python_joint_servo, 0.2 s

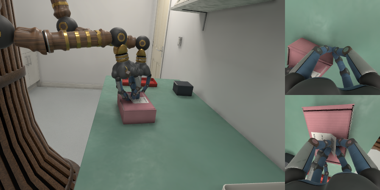R joints -11 -3 -12 100 -5 -82 -118, 550 -57 953, 26 3 -97, -76 62 -18, 20, tips 0 -20 179, 20 0 179, 0 20 179, -20 0 179. L joints -32 12 24 79 -1 -90 -89, 609 103 915, -1 -7 -100, 13 99 -7, 131, tips 0 10 179, 12 -1 180, 0 -141 160, -12 -1 180. Torso joints 690. Base. Camera 483 -849 1266, 15 92 -36, 99 -12 9
right.servo_j([-0.200, -0.056, -0.208, 1.744, -0.088, -1.436, -2.066])
right.gripper.move(0.020)
right.move_thumb(0.000, -0.020, 0.179)
right.move_index(0.020, 0.000, 0.179)
right.move_middle(0.000, 0.020, 0.179)
right.move_ring(-0.020, 0.000, 0.179)
left.servo_j([-0.550, 0.213, 0.412, 1.376, -0.015, -1.567, -1.560])
left.gripper.move(0.131)
left.move_thumb(0.000, 0.010, 0.179)
left.move_index(0.012, -0.001, 0.180)
left.move_middle(0.000, -0.141, 0.160)
left.move_ring(-0.012, -0.001, 0.180)
torso.move(0.690)
base.move(0.000, 0.000, 0.000)

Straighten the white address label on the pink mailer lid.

right.servo_j([-0.199, -0.054, -0.208, 1.742, -0.087, -1.437, -2.066])
right.move_thumb(0.000, -0.021, 0.179)
left.servo_j([-0.558, 0.216, 0.400, 1.361, -0.063, -1.560, -1.538])
left.gripper.move(0.116)
left.move_thumb(0.000, 0.007, 0.177)
left.move_index(0.008, 0.000, 0.177)
left.move_middle(-0.002, -0.132, 0.166)
left.move_ring(-0.008, 0.000, 0.177)
